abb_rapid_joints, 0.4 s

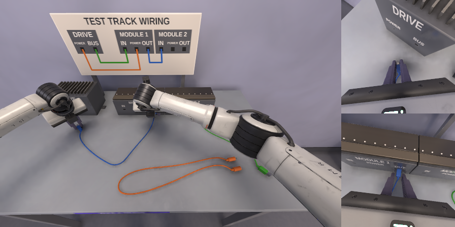R joints 71 -9 -80 62 -144 78 68, 607 110 46, 56 4 -83, 7 -100 0, 26. L joints 49 61 -52 93 -133 85 77, 530 478 18, 27 32 -91, 78 -63 0, 13. Torso joints 377. Base. Head 3 45. Camera 151 5 499, 71 4 -70, 6 -100 0
T_ROB_R: MoveAbsJ [71.1,-8.9,-79.9,62.0,-143.6,78.1,67.5], vmax, fine, tool0;
T_ROB_R: g_MoveTo 25.8;
T_ROB_L: MoveAbsJ [48.6,60.8,-51.9,92.7,-132.8,85.3,76.6], vmax, fine, tool0;
T_ROB_L: g_MoveTo 13.4;
Set_torso [376.9];
Set_base [0.0,0.0,0.0];
Set_head [3.4,44.6];

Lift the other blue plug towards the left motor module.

T_ROB_R: MoveAbsJ [72.1,-8.3,-79.3,64.4,-143.0,80.1,68.0], vmax, fine, tool0;
T_ROB_L: MoveAbsJ [49.5,61.2,-51.5,93.4,-132.2,86.6,76.4], vmax, fine, tool0;
T_ROB_L: g_MoveTo 0.0;
